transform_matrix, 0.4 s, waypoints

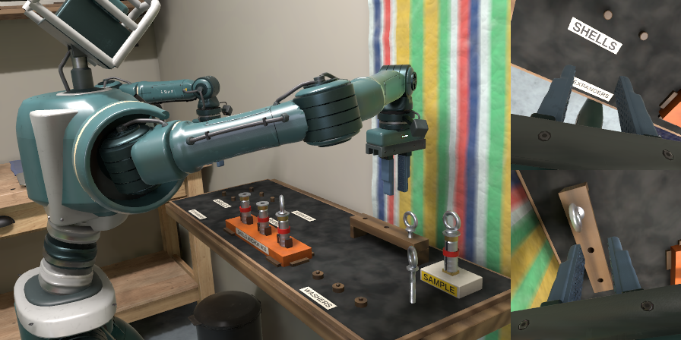R 542 -284 168, -1 1 -100, -100 3 1, 26. L 405 297 144, 1 0 -100, 25 -97 1, 42. Base. Camera -151 -1025 484, 44 86 -25, 88 -48 -8
right matrix: -0.026 -1.000 -0.014 0.542 -1.000 0.026 0.005 -0.284 -0.005 0.015 -1.000 0.168; gripper: 0.026
left matrix: 0.968 0.249 0.006 0.405 0.249 -0.968 -0.004 0.297 0.005 0.005 -1.000 0.144; gripper: 0.042
base: 0.000 0.000 0.000

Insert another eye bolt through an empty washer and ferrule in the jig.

right matrix: 0.029 -1.000 -0.004 0.563 -1.000 -0.029 -0.002 -0.302 0.002 0.004 -1.000 0.143
left matrix: 0.968 0.249 0.006 0.405 0.249 -0.968 -0.003 0.297 0.005 0.005 -1.000 0.144
